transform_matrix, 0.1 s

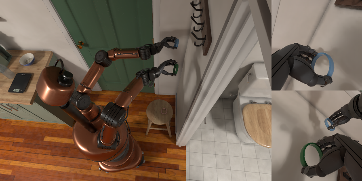R 589 -138 1406, 69 -69 -24, 71 71 0, 59, tips 13 5 104, 18 77 105, 3 77 105, -10 72 102. L 729 -1 1413, 68 -70 -22, -71 -70 0, 59, tips 13 -5 104, 17 -76 105, 4 -76 105, -10 -71 102. Camera 96 -536 2317, 22 43 -88, 78 -62 -10
right matrix: -0.166 0.709 0.686 0.589 0.172 0.706 -0.687 -0.138 -0.971 0.004 -0.240 1.406; gripper: 0.059; thumb: 0.013 0.005 0.104; index: 0.018 0.077 0.105; middle: 0.003 0.077 0.105; ring: -0.010 0.072 0.102
left matrix: 0.153 -0.713 0.685 0.729 -0.154 -0.702 -0.696 -0.001 0.976 0.001 -0.217 1.413; gripper: 0.059; thumb: 0.013 -0.005 0.104; index: 0.017 -0.076 0.105; middle: 0.004 -0.076 0.105; ring: -0.010 -0.071 0.102

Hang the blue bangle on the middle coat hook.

right matrix: -0.167 0.708 0.686 0.589 0.172 0.706 -0.687 -0.138 -0.971 0.004 -0.239 1.428; gripper: 0.044; thumb: 0.013 0.024 0.102; index: 0.018 0.067 0.106; middle: 0.003 0.070 0.105; ring: -0.010 0.070 0.102
left matrix: 0.153 -0.713 0.684 0.729 -0.154 -0.701 -0.696 -0.001 0.976 0.002 -0.217 1.435; gripper: 0.044; thumb: 0.013 -0.024 0.103; index: 0.017 -0.067 0.105; middle: 0.004 -0.069 0.105; ring: -0.010 -0.068 0.102
